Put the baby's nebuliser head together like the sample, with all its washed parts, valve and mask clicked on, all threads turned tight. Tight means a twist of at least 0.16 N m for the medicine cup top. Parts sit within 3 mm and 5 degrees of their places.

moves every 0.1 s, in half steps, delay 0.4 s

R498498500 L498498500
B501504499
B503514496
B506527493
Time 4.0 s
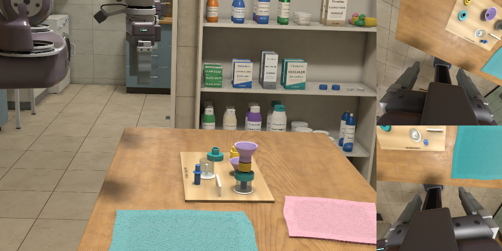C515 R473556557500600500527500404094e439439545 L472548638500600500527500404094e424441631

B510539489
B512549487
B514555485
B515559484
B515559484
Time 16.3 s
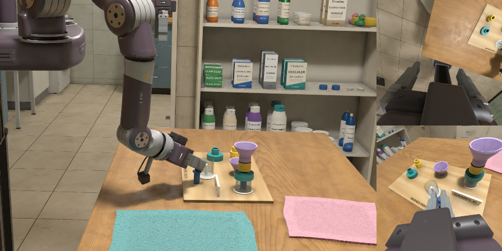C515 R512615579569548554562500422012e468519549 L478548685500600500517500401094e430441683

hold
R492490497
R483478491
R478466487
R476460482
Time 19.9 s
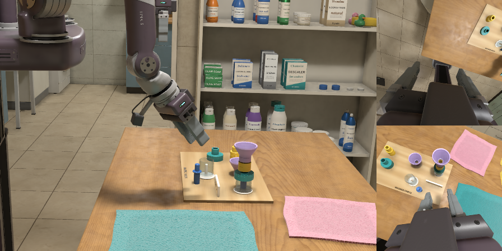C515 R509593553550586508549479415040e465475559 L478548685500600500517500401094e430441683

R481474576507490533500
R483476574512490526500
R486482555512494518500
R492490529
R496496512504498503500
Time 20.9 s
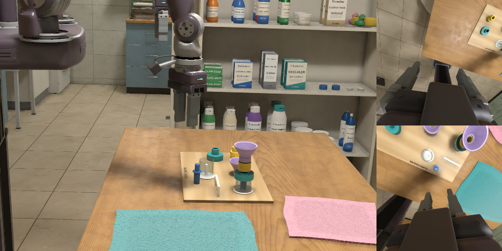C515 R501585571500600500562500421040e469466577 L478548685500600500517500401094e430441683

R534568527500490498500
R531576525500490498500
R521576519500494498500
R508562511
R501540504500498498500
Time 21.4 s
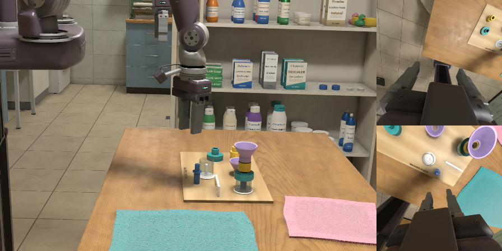C515 R506594574499600500565500424036e477477579 L478548685500600500517500401094e430441683

R498518502
hold
hold
R498512502
R495526503
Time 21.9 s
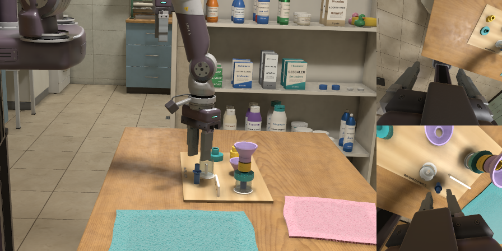C515 R510611577499600500569501427036e482490581 L478548685500600500517500401094e430440683

R495528503
R498522502498500498474
R498512502
R498502502500500500500
R496500499500500500497
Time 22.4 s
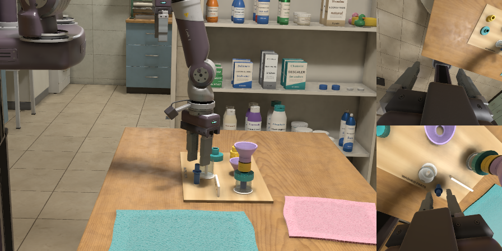C515 R510615578500600500569500427036e483494581 L478548685500600500517500401094e430440683

hold
R498500500500500500497
R498496500500500500497
R498482500500492500497
R498462502500482500500
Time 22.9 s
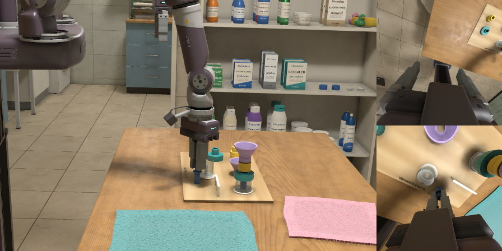C515 R510617578501600500569499427012e483495581 L478548685500600500517500401094e430440683

R501438506500470500500
R502424512500464500500
R507434521500462500500
R514452530500460500500
R519474539500460502500
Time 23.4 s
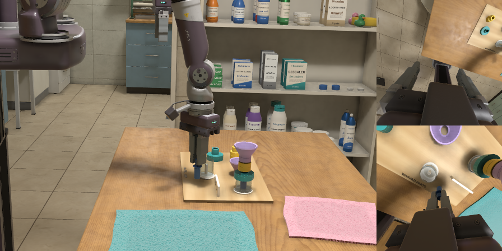C515 R510612578500600500575499434012e482491581 L479548685500600500517500401094e430441683

R522494544500462502500
R519510537500470500500
R510518526500478500500
R502520512500488500500
R497520504
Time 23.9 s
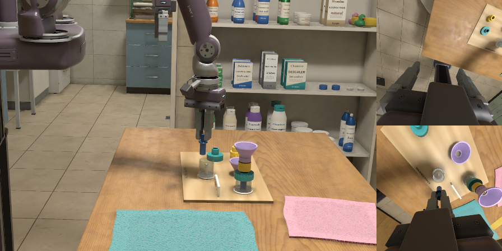C515 R514599587500600499595500469012e480481588 L478548685500600500517500401094e430441683

R498514500502500498500
hold
R498498500
hold
R498500502
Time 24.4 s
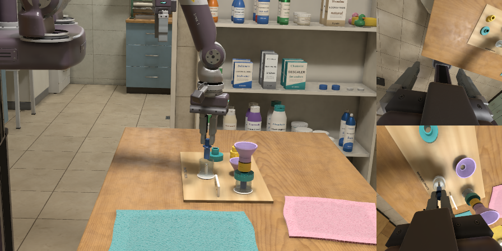C515 R516604590500600500598500479012e482486590 L478548685500600500517500401094e430440683

R498510502
R497518504
R497518504
R498510502500496500500
R498504500500476500500
R496504499500456500500
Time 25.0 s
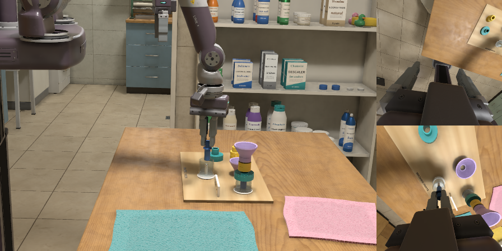C515 R516606591500600500598500479012e483488590 L478548685500600500517500401094e430440683

R498504500500446500500
R498502500500448500500
R498500500500468500500
hold
hold
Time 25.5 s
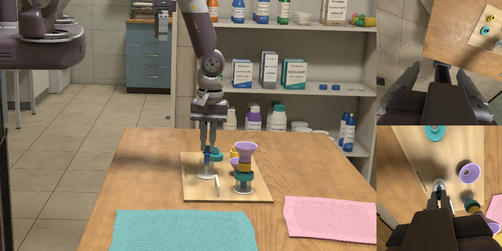C515 R516609591500600500600500502012e483490590 L478548685500600500517500401094e430440683

R498504502
R498512502
R498518500
R498520500
R498518500
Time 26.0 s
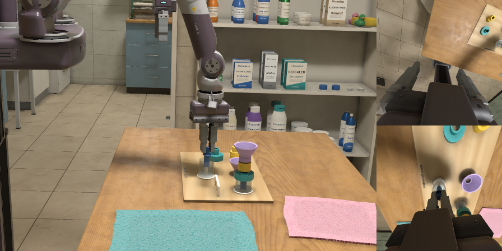C515 R516610591500600500598500521012e483491590 L478548685500600500517500401094e430440683

R498512500
hold
R498502502
hold
hold
